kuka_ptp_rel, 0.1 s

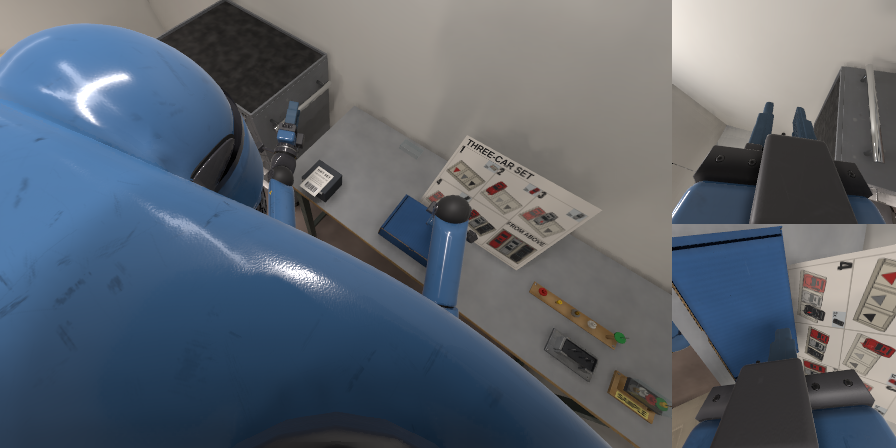R joints -29 9 99 -11 -86 -64, 532 -17 163, 42 1 -91, 91 2 42, 0. L joints 45 -11 102 -48 20 -45, 469 526 315, 84 48 25, 17 21 -96, 30. Torso joints 787. Base. Camera 75 36 887, 29 24 -93, 63 -77 0

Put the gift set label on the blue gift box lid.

R: PTP_REL {A1 0.41, A2 1.69, A3 -2.13, A4 0.15, A5 0.50, A6 -0.30}
R: GRIP(0.2)
L: PTP_REL {A1 3.72, A2 -0.34, A3 -1.68, A4 -6.05, A5 9.97, A6 1.89}
